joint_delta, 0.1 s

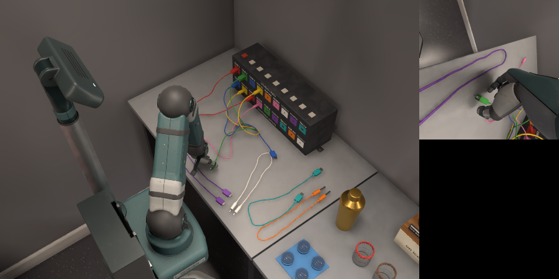R joints -45 35 133 -16 -69, 375 283 28, 53 -26 -81, -16 90 -40, 24, tips 15 23 125, 14 80 126, 6 43 74. Torso joints 697. Base. Camera -115 -640 1497, 29 55 -78, 84 -54 -6

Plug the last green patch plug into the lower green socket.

R501481503516499499t500500500i501497500m500500500 B500500500
